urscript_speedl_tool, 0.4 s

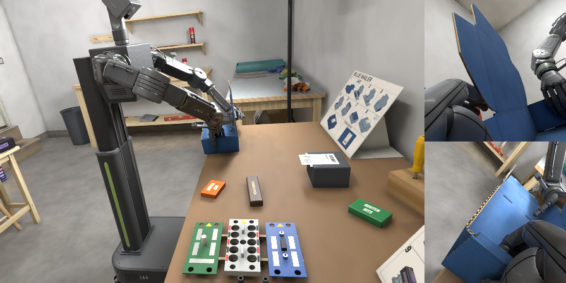R -35 466 1091, 0 100 -2, 6 2 100, 16, tips 14 25 104, 17 54 105, 3 55 105, -11 55 101, -24 53 91. L 69 447 1317, -13 47 -87, -30 82 49, 81, tips 15 10 104, 19 -88 104, 3 -89 105, -11 -90 102, -23 -88 85. Base. Camera 1360, -4 38 93, 100 10 0

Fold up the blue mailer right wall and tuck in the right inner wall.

speedl(in_tool([0.041, 0.020, 0.000, 0.00, 0.00, 0.03]), a=5) # right
rq_move(252) # right
set_thumb([0.000, 0.000, 0.000]) # right
set_index([0.001, -0.003, -0.001]) # right
set_middle([0.000, 0.000, 0.000]) # right
set_ring([0.000, 0.000, 0.000]) # right
set_little([0.000, 0.003, 0.003]) # right
speedl(in_tool([-0.005, -0.003, -0.001, -0.02, 0.07, 0.10]), a=5) # left
rq_move(0) # left
set_thumb([-0.005, -0.003, 0.002]) # left
set_index([-0.004, -0.001, -0.003]) # left
set_middle([0.000, 0.000, 0.000]) # left
set_ring([0.000, 0.000, 0.000]) # left
set_little([0.000, 0.000, 0.000]) # left
set_base([0.000, 0.000, 0.000])
